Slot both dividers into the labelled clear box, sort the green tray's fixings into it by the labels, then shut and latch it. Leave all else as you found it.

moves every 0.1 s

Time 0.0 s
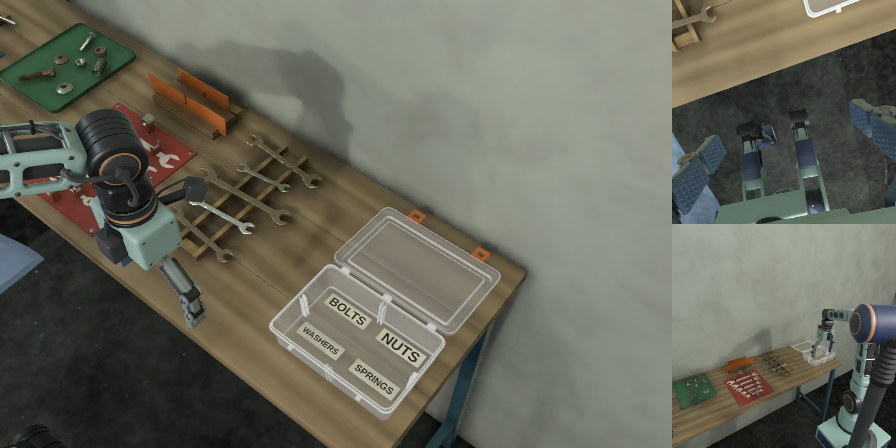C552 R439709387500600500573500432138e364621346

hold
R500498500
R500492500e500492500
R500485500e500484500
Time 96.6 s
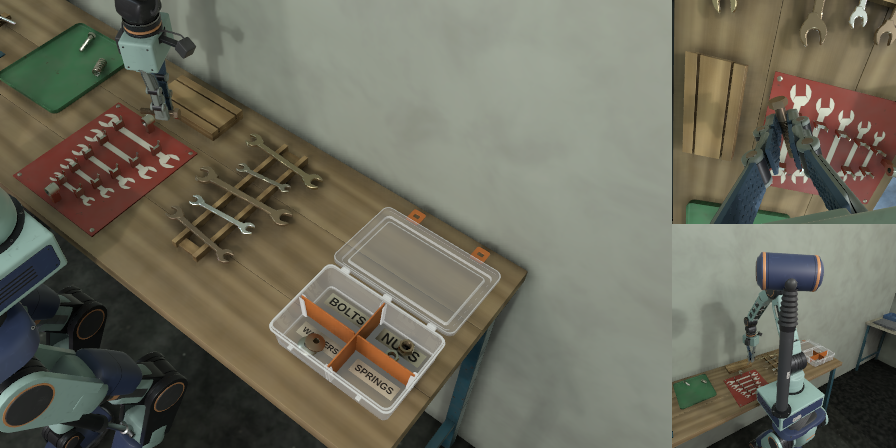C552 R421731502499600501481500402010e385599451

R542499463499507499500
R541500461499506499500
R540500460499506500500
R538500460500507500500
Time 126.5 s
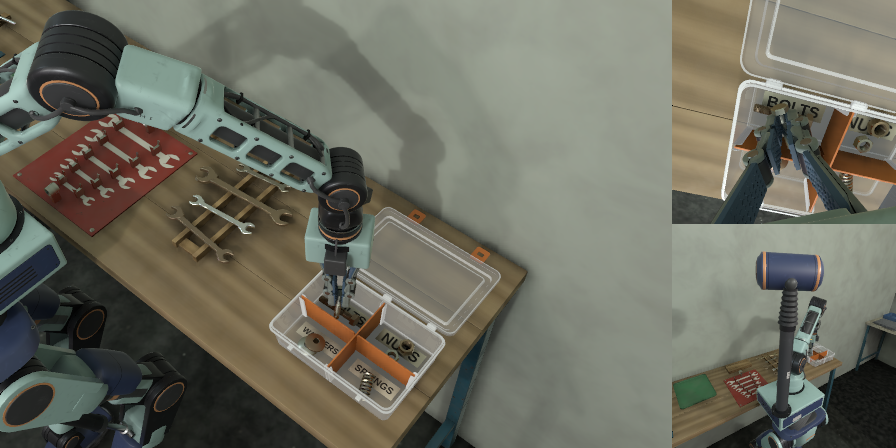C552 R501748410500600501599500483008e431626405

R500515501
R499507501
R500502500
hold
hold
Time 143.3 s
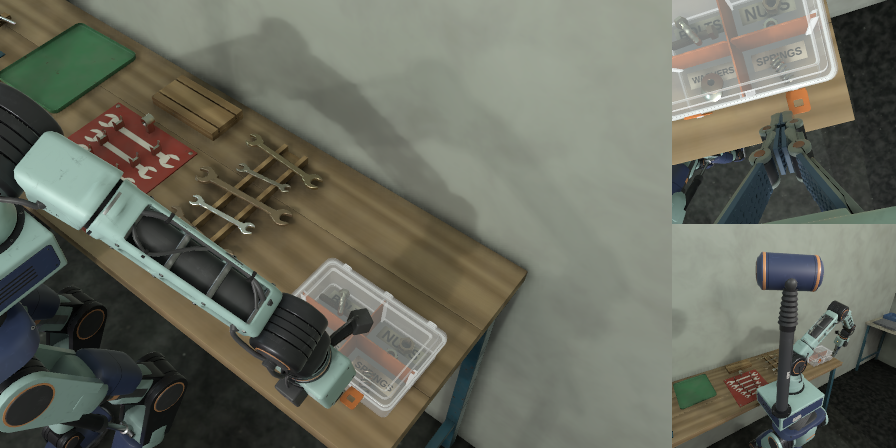C552 R500739362515597520577501436000e417626377

R516516488
R509519497
R506517503
R505513506
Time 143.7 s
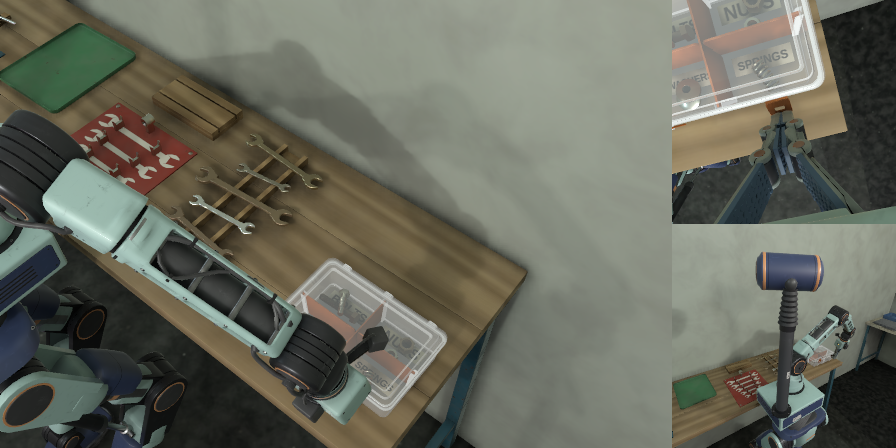C552 R504746361516597520577501436000e422634375

R505508507
R505505506
R504503505
hold
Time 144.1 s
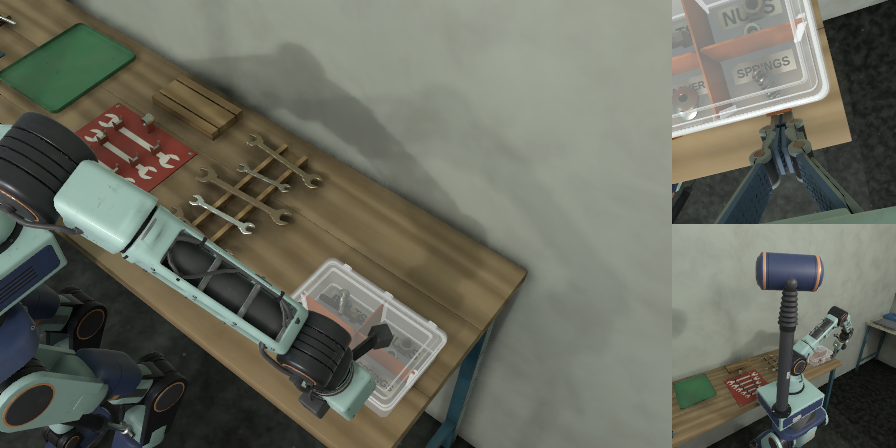C552 R505748364516597520577501436000e424635376

R501500501
hold
hold
R495491496500500500540
R490480493500500500540
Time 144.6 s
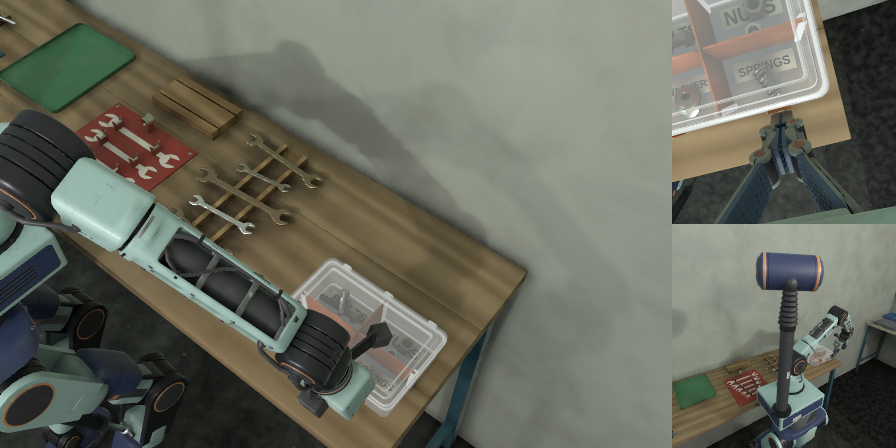C552 R504746362516597520577500436001e424634376

R489466497500500499540
R491457505500500500540
R493452508500500500540
R493455509500500501540
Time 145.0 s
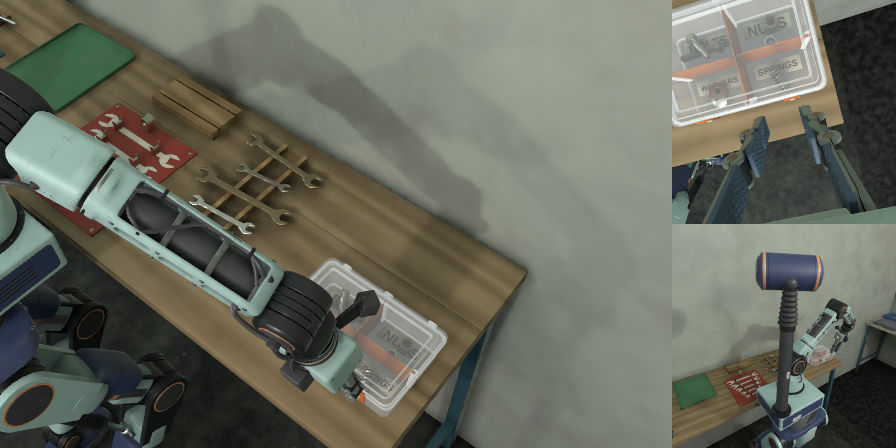C552 R500727364517597519576499436040e416623380

R494465506500500501540
R496475505
R498488502
R499496501
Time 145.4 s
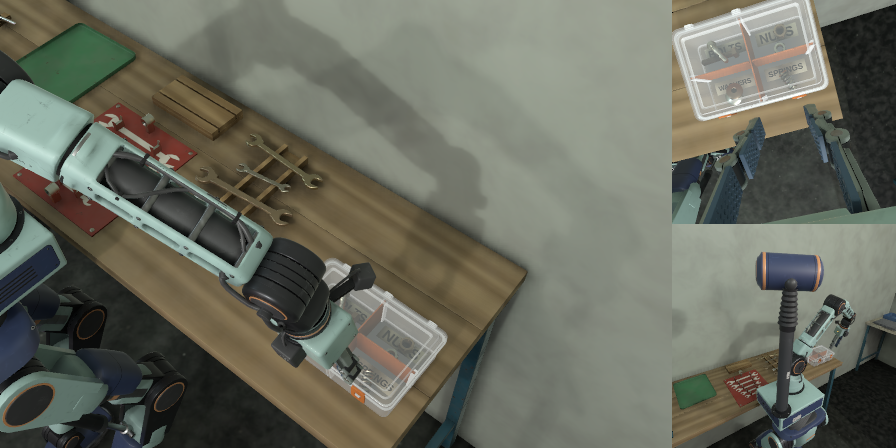C552 R499718366517597519577500436057e412617383

hold
hold
hold
hold
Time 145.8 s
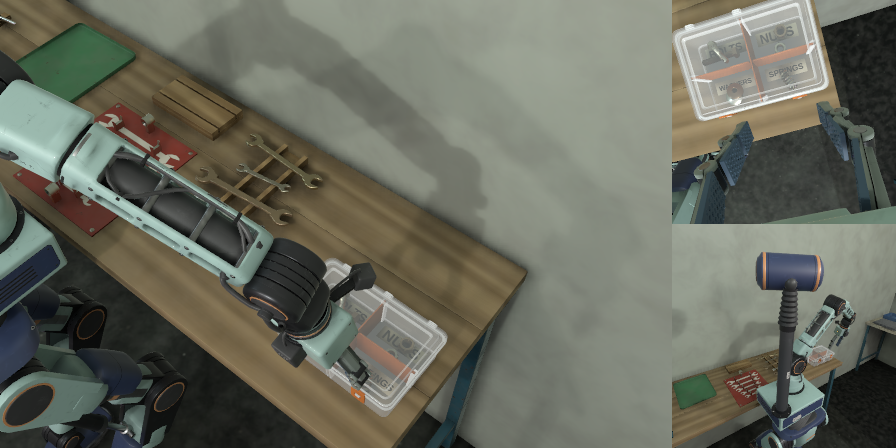C552 R499718366516597520577500436080e412618383

hold
hold
hold
hold
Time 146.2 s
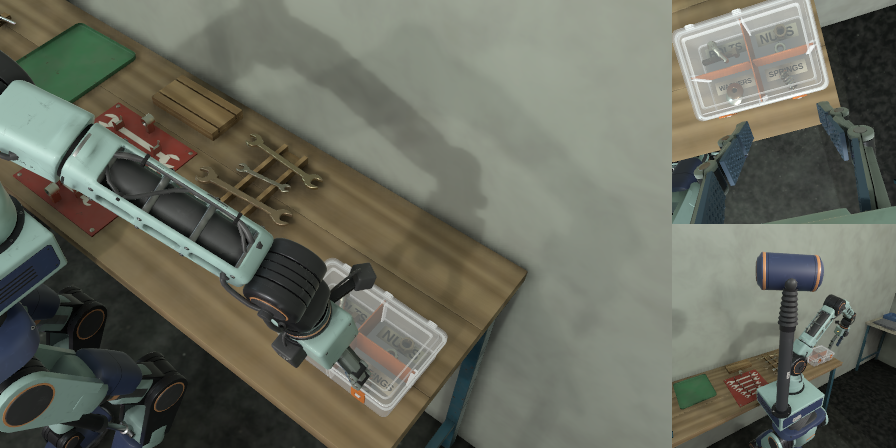C552 R499718366516597520577500436080e412618383

hold
hold
hold
hold
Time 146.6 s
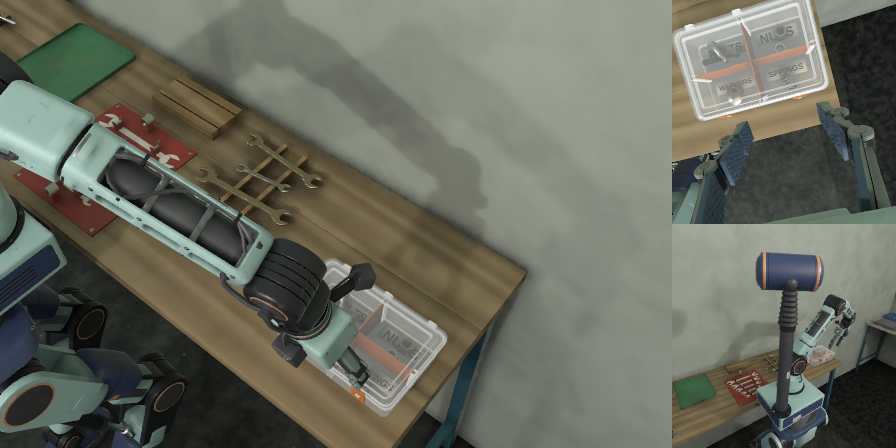C552 R499718366516597520577500436080e412618383

done
